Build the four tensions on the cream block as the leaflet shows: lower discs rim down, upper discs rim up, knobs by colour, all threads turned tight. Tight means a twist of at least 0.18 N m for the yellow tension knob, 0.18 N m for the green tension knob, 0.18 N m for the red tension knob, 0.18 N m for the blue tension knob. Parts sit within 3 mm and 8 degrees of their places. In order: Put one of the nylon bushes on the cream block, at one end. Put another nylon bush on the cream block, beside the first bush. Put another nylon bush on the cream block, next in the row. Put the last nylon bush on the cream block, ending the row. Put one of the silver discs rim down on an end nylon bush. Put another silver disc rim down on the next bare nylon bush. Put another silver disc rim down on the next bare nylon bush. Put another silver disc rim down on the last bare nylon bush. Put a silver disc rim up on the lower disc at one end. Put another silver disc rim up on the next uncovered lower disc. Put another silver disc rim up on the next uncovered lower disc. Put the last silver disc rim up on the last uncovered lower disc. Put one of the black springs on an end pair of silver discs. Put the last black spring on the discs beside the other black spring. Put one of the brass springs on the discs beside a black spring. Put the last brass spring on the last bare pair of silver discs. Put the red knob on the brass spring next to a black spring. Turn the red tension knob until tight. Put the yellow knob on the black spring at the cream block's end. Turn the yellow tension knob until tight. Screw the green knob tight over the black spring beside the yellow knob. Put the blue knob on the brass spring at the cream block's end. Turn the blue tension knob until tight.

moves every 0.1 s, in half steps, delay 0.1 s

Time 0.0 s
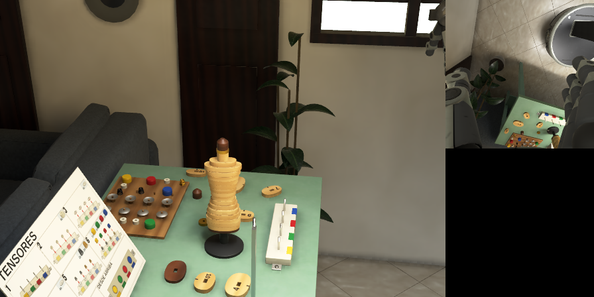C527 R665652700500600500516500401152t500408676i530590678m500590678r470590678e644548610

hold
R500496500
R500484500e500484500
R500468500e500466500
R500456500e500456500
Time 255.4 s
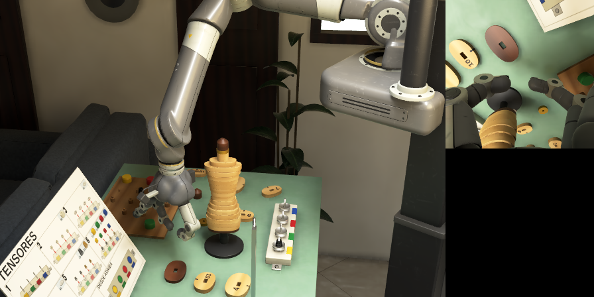C527 R467721580500600500434500575025t500475658i530622659m500523660r470624657e508582636

R436508617499508502500
R444508620
R447508623502504501500
R451510625
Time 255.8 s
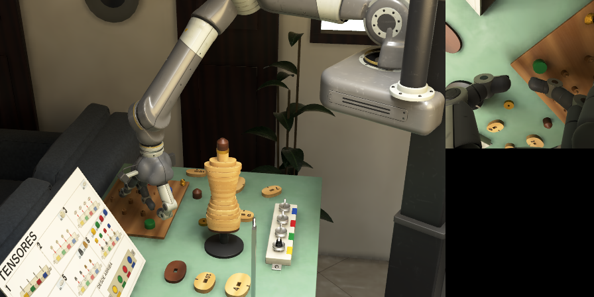C527 R453723607500600500439500579025t500475658i530622659m500523660r470624657e513587648

R455510624502502501500
R459512626501504503500
R461514626499504502500
R465514621500504500500
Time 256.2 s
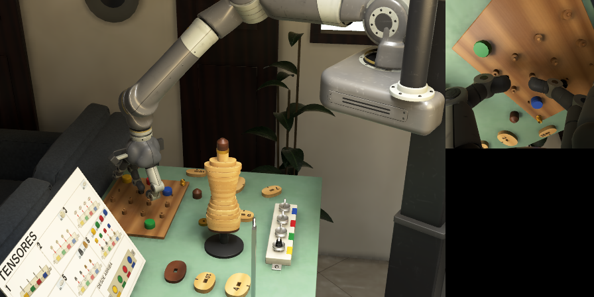C527 R443725635500600500441500581025t500475658i530622659m500523660r470624657e519596657

R471516609502504501500
R479520577
R487522548
R494514523
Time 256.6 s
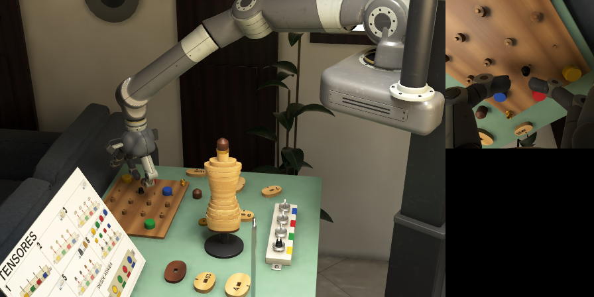C527 R438729655501600499442501582025t500475658i530622659m500523660r470624657e521606660

hold
hold
hold
hold
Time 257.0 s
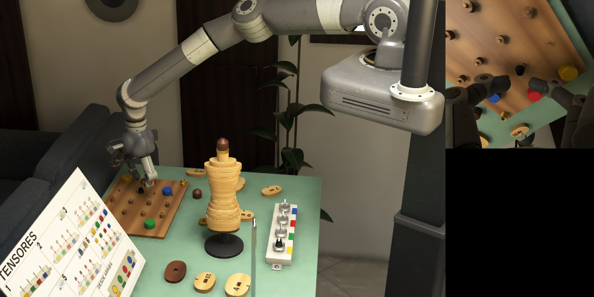C527 R438730657500600500442500582025t500475658i530622659m500523660r470624657e521609659

hold
R497516501
R496532501
R496540499
R498534499
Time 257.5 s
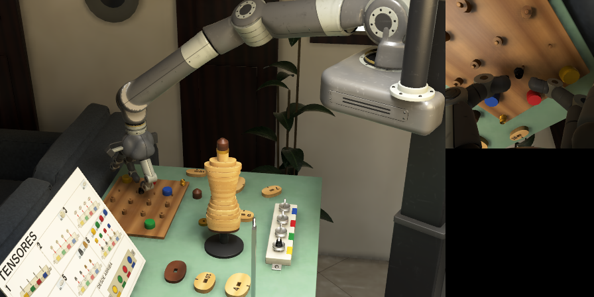C527 R437734657500600500442500582025t500475658i530622659m500523660r470624657e521612657

R500522500
hold
hold
hold
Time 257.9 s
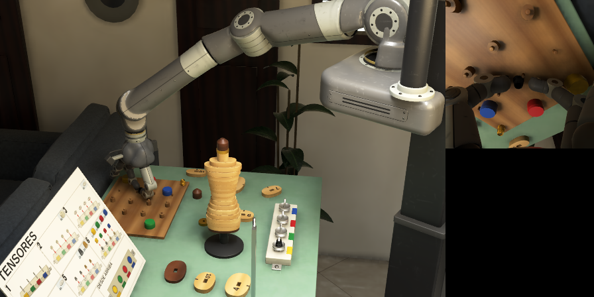C527 R437739657500600500442500582025t500475658i530622659m500523660r470624657e520617654

Rt500504500i500502498m500495500
Rt500505500
Rm500495500
Rt500504500m500495500
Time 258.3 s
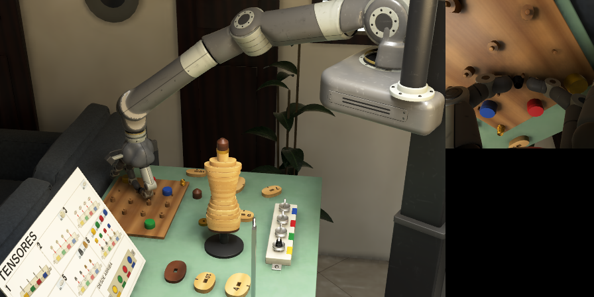C527 R437739657500600500442500582018t500478658i530622660m500519660r470624657e520617655

Rt500503500m500495500
Rt500503500m500495500
Rt500504500m500495500
Rt500500499m500498499
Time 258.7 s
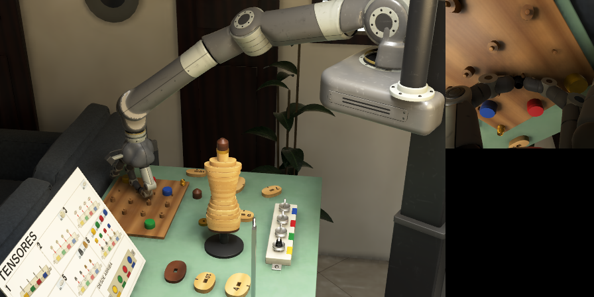C527 R437739657500600500442500582011t500481658i530621660m500515661r470624657e520617655

Rt500501498i500500499m500496497r500495504
Rt500501498i500496503m500495497r500493506
Rt500504498i500494505m500494497r500493506
Ri500495504r500492506
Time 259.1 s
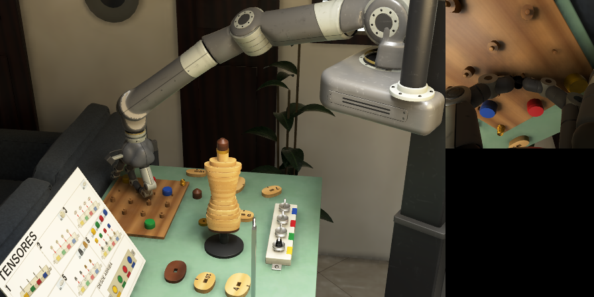C527 R437739657500600500442500582010t500480658i530616664m500514660r470620661e520617655

Ri500497502r500492506
Rt500503499r500492506
Rr500492505
R500498500i500496503r500492505
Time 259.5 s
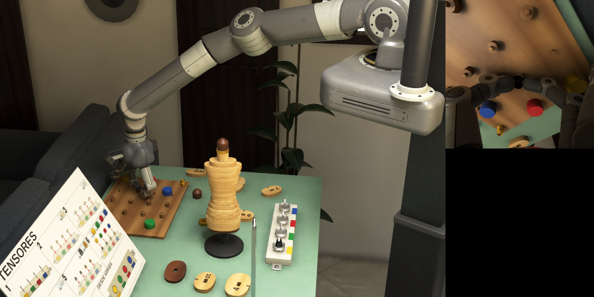C527 R437739657500600500442500582010t500481658i530613666m500514660r470611668e520617655

R500492500i500494504r500493504
R503482499i500495503r500493504
R503474499i500499501
R503466499i500498501r500496502
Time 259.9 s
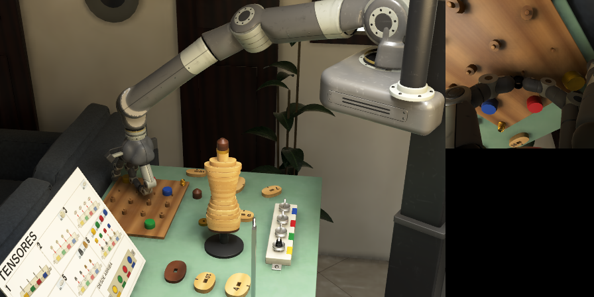C527 R437736657500600500442500582010t500481658i530608670m500514660r470603672e520615656

R516462497498496499500i500497502
R536462494498492499500i500499501
R564470489500484500500i500498501
R586478484500478500500i500500499
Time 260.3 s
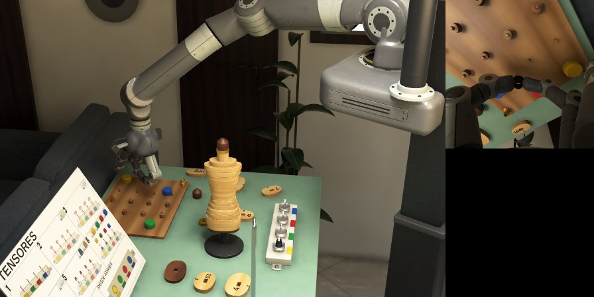C527 R442728656499600500439499579010t500481658i530608670m500514660r470600674e523605662

R599486480498476499500i500502499
R599490480499476497500i500499500
R599494478499474497500i500497502
R599496478499474497500i500501499
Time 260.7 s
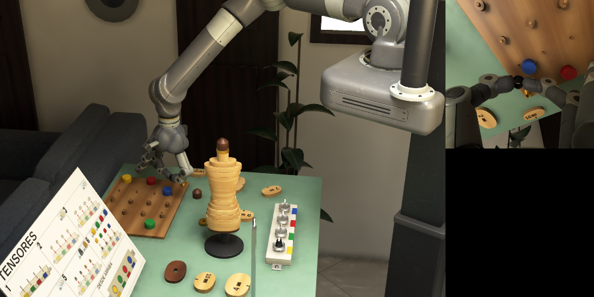C527 R464725652499600501425499566010t500481658i530607671m500514660r470600674e533592674

R599496478499476497500e545472533
R598496476499476497500
R599498474499476497500
R597496471500476500500
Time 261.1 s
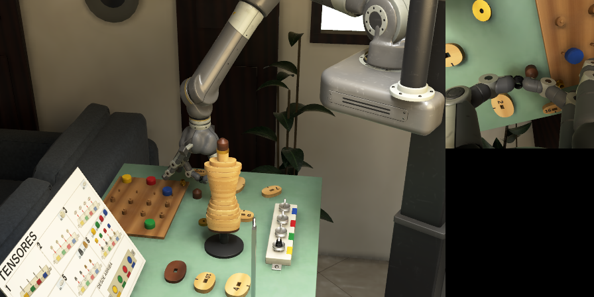C527 R486724647499600500414499550010t500481658i530606672m500514660r470600674e543584681

R597496467500478500500e531478515
R596498464499480497500e529488515
R591498459499480497500e525494513
R589496453501482498500e519496511
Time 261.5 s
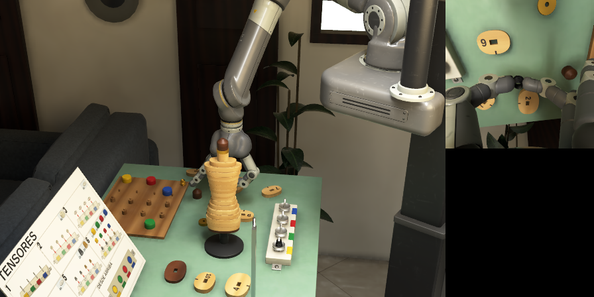C527 R507724639499600500406499535010t500481658i530606672m500514660r470600674e550579685

R585496446501486498500e514504509
R581498440499492497500e508514507
R574498431e496526501
R566496424501506498500e485532499
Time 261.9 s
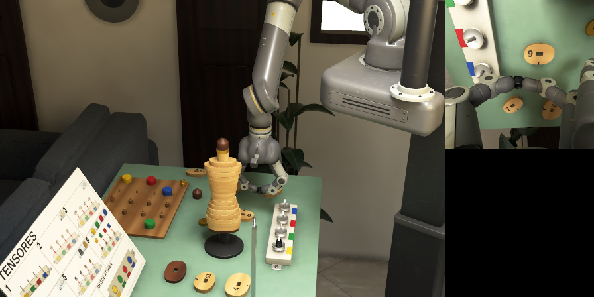C527 R526723627499600500404499526010t500481658i530606671m500514660r470600674e554580687

R552496421500516500500e477544492
R537496422500526500500e471550487
R523496432501532498500e469550485
R511498445501534498500e474546484
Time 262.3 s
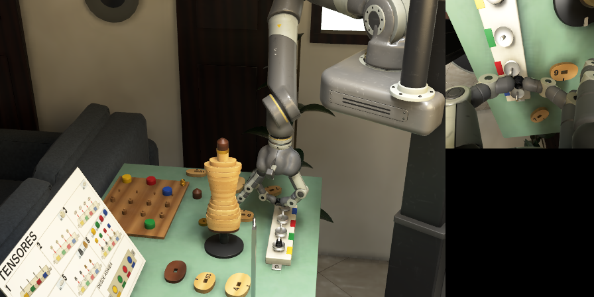C527 R536722609499600500409499540010t500481658i530606671m500514660r470600674e550589686

R504500453498536499500
R500502458498534499500
R498506465500532500500
R496508469500528500500e485534488
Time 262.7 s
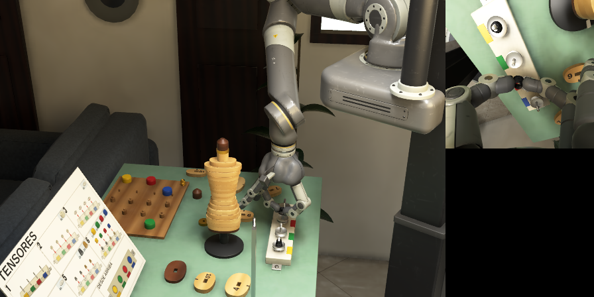C527 R537722599500600500423500563010t500481658i530606671m500514660r470600674e545598683

R495512477500520500500e493536491
R498514487500512500500e496526494
R499510496499506502500
R501504498
